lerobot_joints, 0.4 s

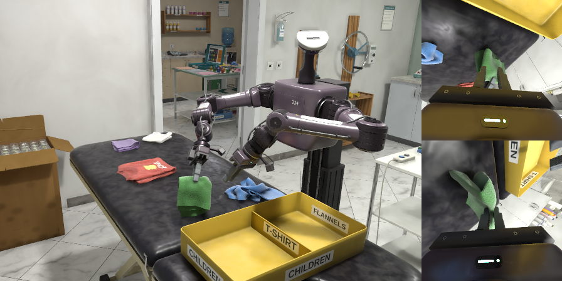R joints 76 36 -79 97 -47 -16 154, 604 12 981, 48 53 -70, 9 76 64, 10. L joints 95 60 -90 116 -58 -3 73, 532 135 1020, 41 -41 -81, 89 36 27, 25. Torso joints 721. Base. Camera 1244 1192 1576, -49 -82 -31, -86 51 2
{"right_j1.pos": 76.1, "right_j2.pos": 36.3, "right_j3.pos": -79.3, "right_j4.pos": 97.0, "right_j5.pos": -46.5, "right_j6.pos": -16.5, "right_j7.pos": 153.8, "right_grip.pos": 9, "left_j1.pos": 94.9, "left_j2.pos": 60.5, "left_j3.pos": -89.7, "left_j4.pos": 115.9, "left_j5.pos": -57.9, "left_j6.pos": -2.9, "left_j7.pos": 73.0, "left_grip.pos": 22, "t1.pos": 721.5, "forward.pos": 0.0, "left.pos": 0.0, "turn_left.pos": 0.0}

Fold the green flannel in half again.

{"right_j1.pos": 71.0, "right_j2.pos": 37.9, "right_j3.pos": -77.2, "right_j4.pos": 95.9, "right_j5.pos": -36.4, "right_j6.pos": -11.5, "right_j7.pos": 149.8, "right_grip.pos": 5, "left_j1.pos": 94.9, "left_j2.pos": 60.5, "left_j3.pos": -89.7, "left_j4.pos": 115.9, "left_j5.pos": -57.9, "left_j6.pos": -3.0, "left_j7.pos": 73.0, "left_grip.pos": 22, "t1.pos": 721.5, "forward.pos": 0.0, "left.pos": 0.0, "turn_left.pos": 0.0}
